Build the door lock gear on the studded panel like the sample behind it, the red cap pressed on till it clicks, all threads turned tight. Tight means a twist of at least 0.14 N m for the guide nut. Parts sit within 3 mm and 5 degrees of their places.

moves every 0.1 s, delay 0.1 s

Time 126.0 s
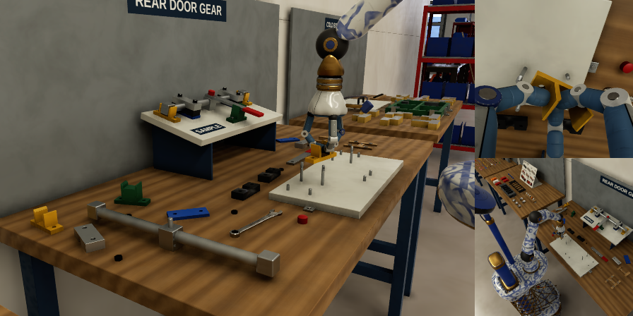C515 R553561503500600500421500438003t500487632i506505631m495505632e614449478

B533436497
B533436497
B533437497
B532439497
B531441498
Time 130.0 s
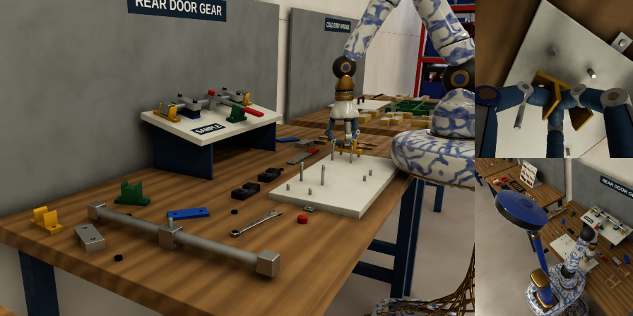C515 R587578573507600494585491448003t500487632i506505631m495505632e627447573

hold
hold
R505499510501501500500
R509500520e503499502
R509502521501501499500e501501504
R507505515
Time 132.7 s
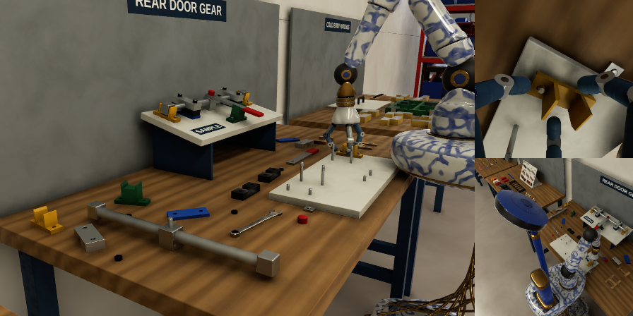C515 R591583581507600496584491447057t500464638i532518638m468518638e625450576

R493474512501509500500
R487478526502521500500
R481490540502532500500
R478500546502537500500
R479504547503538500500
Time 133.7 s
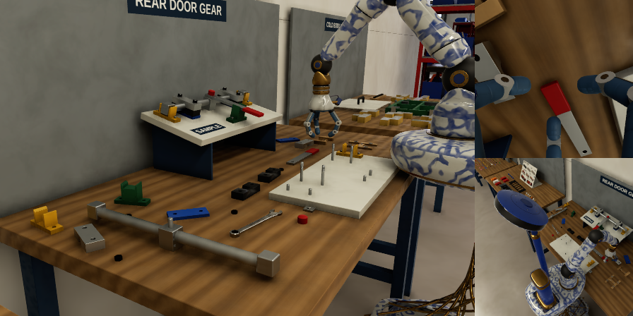C515 R573578620504600497492498400057t500464638i532518638m468518638e617461587

R479506547502539501500
R479506547502538502500
R479506546502538502500
R479505545502538502500
R480505543502535501500
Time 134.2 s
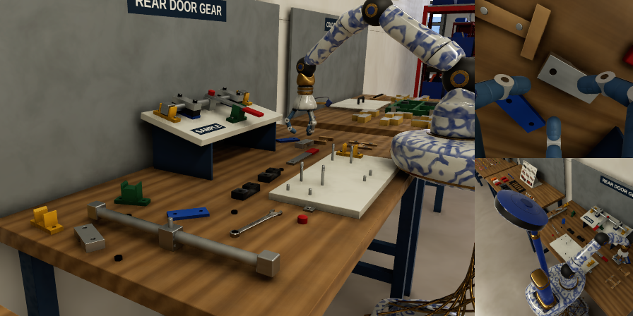C515 R562581645501600499428500431057t500464638i532518638m468518638e607477597

R485504533501527501500
R490503521501518502500
R495501511501509501500
hold
hold
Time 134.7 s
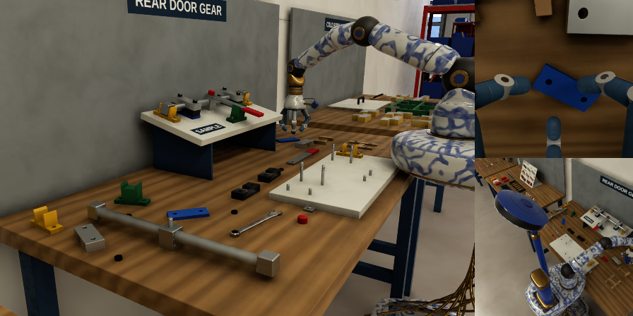C515 R556582658500600500408500461057t500464638i532518638m468518638e604488601

hold
R500508500
R499517500
R499519500500500501500
R500517500
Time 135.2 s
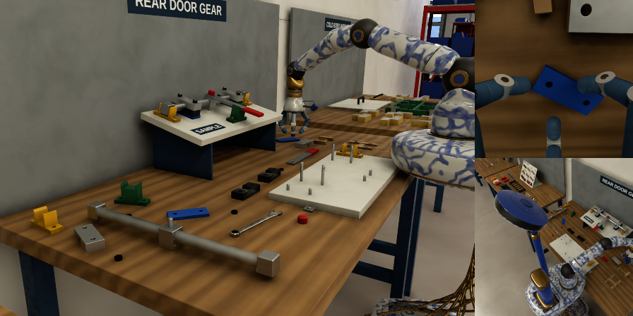C515 R556587658500600500408500461057t500464638i532518638m468518638e604491602

R500513500
R500510500
R500506500
Rt500499501
hold
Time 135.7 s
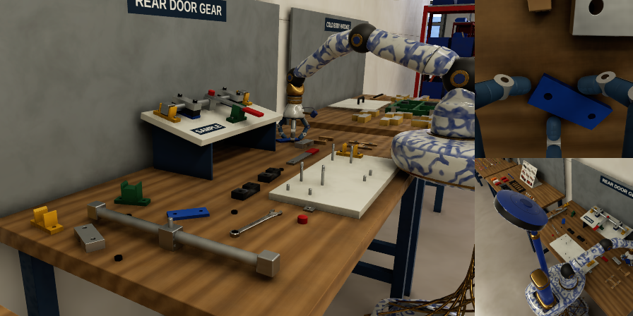C515 R556591658500600500408500461057t500464637i532519637m468518638e603493603

Ri500499501
Rt500501500i497498497m503499497
Rt500505496i495497495m504498495
R499506500m504498496
Ri496497498m504498498
R499503499i496497500m504498500
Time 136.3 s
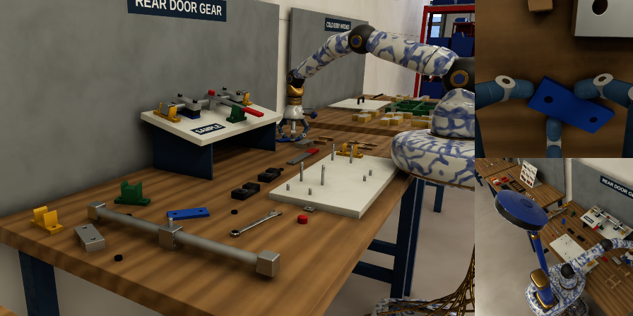C515 R556593658500600500408500461047t500469632i527516633m473516633e603494603

R499503499t500501500i499500500m499500500
R500504500t500502500i500501500
Rt500499501i499500499m502500499
Rt500500501i495498499m505498498
Rt500502500i493496498m508496497
Rt500503500m508496497
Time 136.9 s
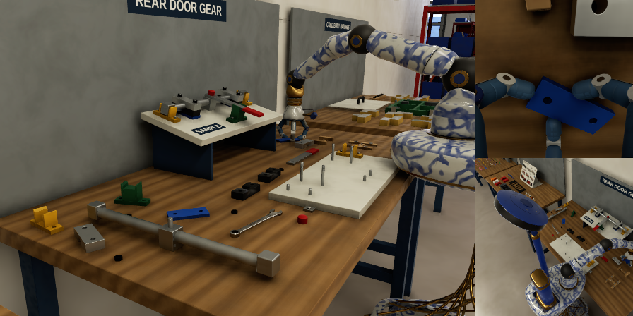C515 R556593658499600500408500461045t500469632i526514632m474514632e603494603

hold
Ri493497498
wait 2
R500495500
R500486500
R500470500
R501459497500498500500i492497497
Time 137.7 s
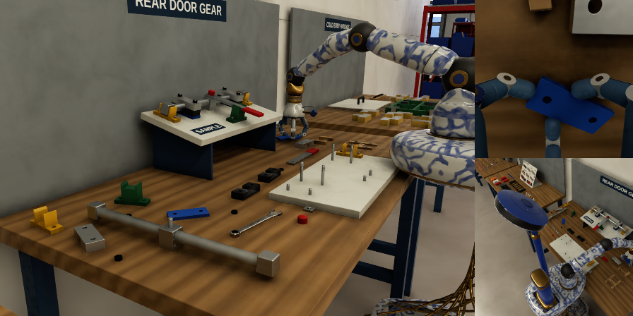C515 R556587658499600500408499461044t500470633i526514632m474514632e604490602

R503456487500492500500m508498498
R506461475500485500500e508461478
R510474462500478499500e510459474
R512488453500472499500
R513495450500470499500t500503499
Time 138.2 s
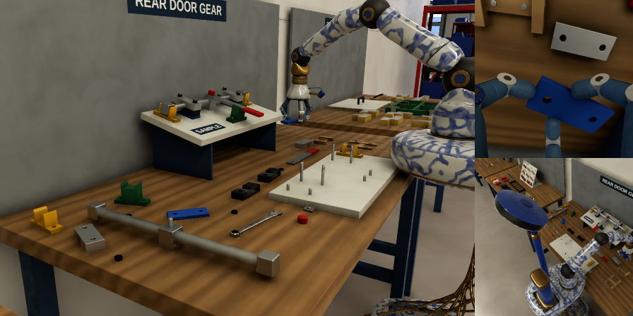C515 R560571643499600501425500434044t500470633i526514632m474514633e610469591

R513497449500469499500
R513497449500469499500
R513497449499470499500
R513497450499470499500
R513498450499470499500i492498497
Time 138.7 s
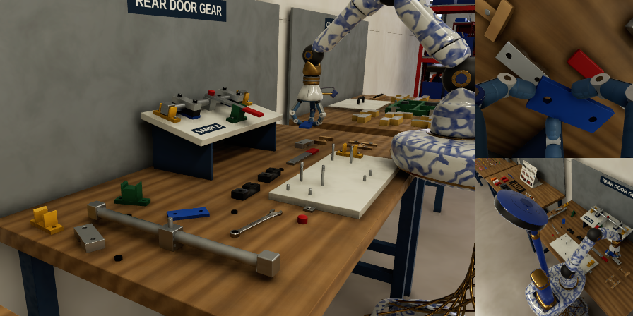C515 R567569613499600501478500402044t500470633i526514633m474514633e619455580

R513498450500470500500
R512497450500470500500
R513497450499470499500
R513497450499470499500
R513497450499470500500
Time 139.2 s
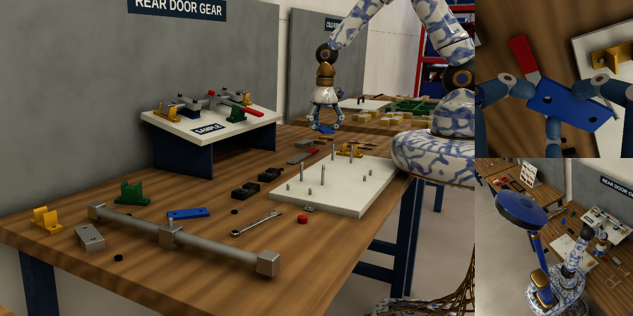C515 R573568589499600500529500404044t500470633i526514633m474514633e627447570

R513497449499470500500
R512497450500470500500
R512498450500470500500
R513502452499471499500
R512507456499474499500
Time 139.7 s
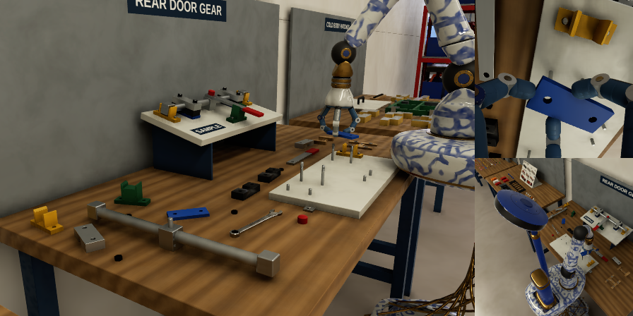C515 R580568559500600500578500438044t500470633i526514633m474514633e632442561

R507512471499483500500m508498497
R503515487499492500500
R500510497
hold
hold
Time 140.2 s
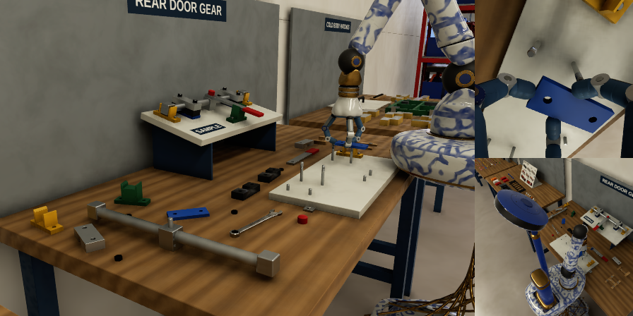C515 R581572554500600499585500448044t500470633i526514633m474514633e629444560

hold
hold
R500500501
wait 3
R497500510e499502501
R494500520500501499500e497503505
